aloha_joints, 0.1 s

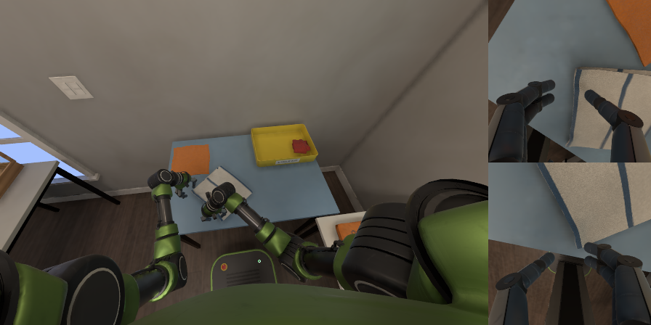R joints -41 1 98 36 -82 114, 352 102 865, 1 0 -100, 31 -95 0, 44, tips 0 -32 145, 12 30 147, -12 30 147. L joints 11 2 97 35 -79 119, 515 241 866, 0 0 -100, 65 -76 0, 45, tips 0 32 146, 12 -30 147, -12 -30 147. Torso joints 704. Base. Head -8 56. Camera 103 -9 1698, 55 -8 -83, -14 -99 0
[0.188, 0.032, 1.699, 0.604, -1.374, 2.078, 0.35, 0.000, 0.032, 0.146, 0.012, -0.030, 0.147, -0.012, -0.030, 0.147, -0.719, 0.015, 1.715, 0.634, -1.436, 1.983, 0.35, 0.000, -0.032, 0.145, 0.012, 0.030, 0.147, -0.012, 0.030, 0.147, 0.704, 0.000, 0.000, 0.000, -0.138, 0.978]

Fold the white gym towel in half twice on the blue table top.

[0.187, 0.036, 1.706, 0.603, -1.387, 2.086, 0.35, 0.000, 0.031, 0.146, 0.012, -0.030, 0.146, -0.012, -0.030, 0.147, -0.719, 0.017, 1.722, 0.634, -1.448, 1.990, 0.36, 0.000, -0.032, 0.146, 0.012, 0.030, 0.147, -0.012, 0.029, 0.147, 0.704, 0.000, 0.000, 0.000, -0.139, 0.978]
